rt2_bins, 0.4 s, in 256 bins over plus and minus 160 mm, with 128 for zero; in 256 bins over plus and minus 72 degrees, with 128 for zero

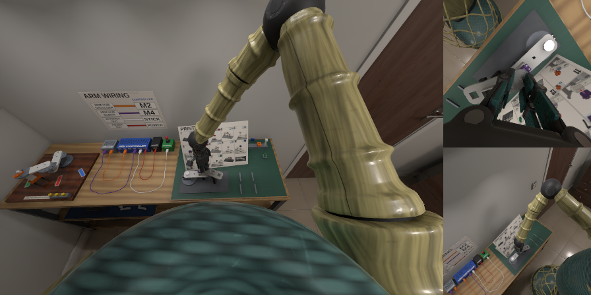R 533 136 161, -1 0 -100, 82 58 -1, 20. Head 4 52. Camera 124 4 884, 61 4 -79, 7 -100 0

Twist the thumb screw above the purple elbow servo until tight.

0 128 128 128 128 128 107 217 128 128
